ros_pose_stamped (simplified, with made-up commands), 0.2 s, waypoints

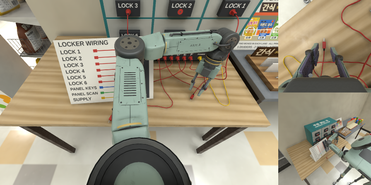R 628 -286 57, -19 14 -97, 58 81 0, 36. Base. Head 0 53. Camera 230 0 561, 60 0 -80, 0 -100 0
pose: {position: {x: 0.6281, y: -0.2862, z: 0.0574}, orientation: {x: -0.304, y: -0.945, z: -0.038, w: 0.115}}
gripper: {position: 0.0361}
base: {forward: 0.0000, left: 0.0000, turn_left: 0.000}
head: {pan: -0.001, tilt: 0.929}

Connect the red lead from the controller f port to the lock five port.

pose: {position: {x: 0.6271, y: -0.2872, z: 0.0394}, orientation: {x: -0.300, y: -0.946, z: -0.036, w: 0.119}}
gripper: {position: 0.0211}
base: {forward: 0.0001, left: 0.0000, turn_left: 0.000}
